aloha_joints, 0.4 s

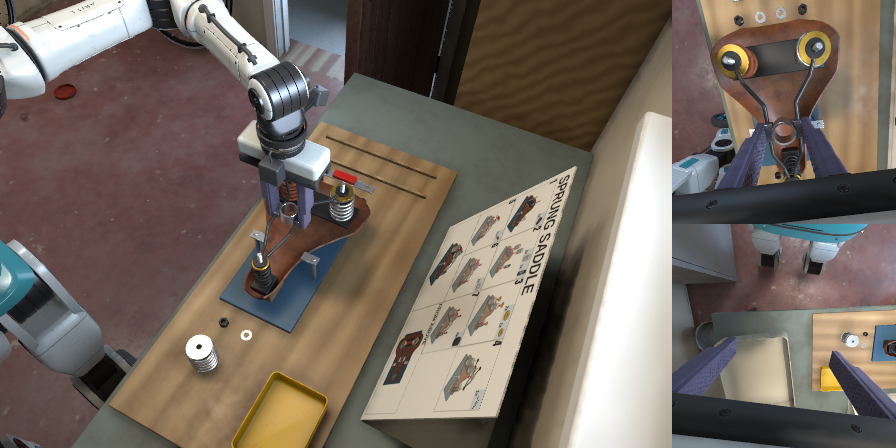R joints 130 14 -91 94 -51 96 -98, 342 -6 389, 0 0 -100, 0 100 0, 128. L joints 54 88 -52 105 89 -92 -62, 372 483 156, 0 0 -100, 98 19 0, 47. Torso joints 384. Base. Camera 746 100 870, -34 47 -81, 79 61 2
[0.948, 1.535, -0.909, 1.837, 1.560, -1.614, -1.082, 0.37, 2.267, 0.250, -1.582, 1.644, -0.884, 1.674, -1.714, 1.00, 0.384, 0.000, 0.000, 0.000]

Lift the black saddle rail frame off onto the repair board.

[0.964, 1.535, -0.893, 1.839, 1.568, -1.643, -1.081, 0.27, 2.267, 0.251, -1.582, 1.646, -0.883, 1.674, -1.713, 1.00, 0.384, 0.000, 0.000, 0.000]
